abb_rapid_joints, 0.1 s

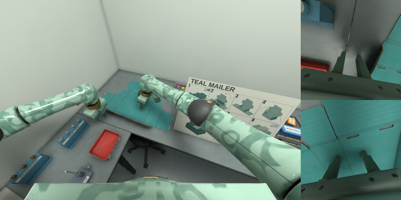R joints 64 -7 -67 43 80 -89 7, 548 44 16, 7 16 -98, -90 43 0, 56. L joints 58 52 -73 100 96 -99 -33, 438 283 31, 0 1 -100, 94 -35 0, 28. Torso joints 392. Base. Head 0 50. Camera 123 0 565, 64 0 -76, 0 -100 0
T_ROB_R: MoveAbsJ [64.1,-7.2,-66.6,42.9,80.1,-89.5,6.8], vmax, fine, tool0;
T_ROB_R: g_MoveTo 56.0;
T_ROB_L: MoveAbsJ [57.8,51.8,-72.7,100.4,96.1,-99.0,-33.0], vmax, fine, tool0;
T_ROB_L: g_MoveTo 28.0;
Set_torso [392.3];
Set_base [0.0,0.0,0.0];
Set_head [0.0,49.9];

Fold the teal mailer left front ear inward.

T_ROB_R: MoveAbsJ [63.6,-8.0,-66.6,40.5,79.8,-87.7,4.3], vmax, fine, tool0;
T_ROB_R: g_MoveTo 56.3;
T_ROB_L: MoveAbsJ [56.4,52.9,-71.5,97.4,94.6,-96.2,-40.7], vmax, fine, tool0;
Set_base [0.1,0.0,0.0];
